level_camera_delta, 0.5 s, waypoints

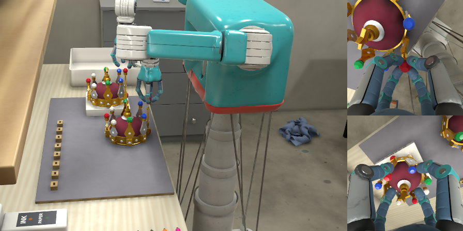R -150 605 1627, 1 100 0, -90 1 -43, 50, tips 0 -32 123, 32 0 123, 0 32 123, -32 0 123. L -53 663 1435, 0 100 -1, 8 1 100, 12, tips 0 12 123, 12 0 123, 0 -13 123, -13 0 122. Base. Camera 819, 2 45 89, 100 -5 0

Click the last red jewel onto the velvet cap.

R500500500500500500501t500499499i500500500m500500500r500500500 L498514500500500500488t500475482i467500473m500535472r533500474 B500500500
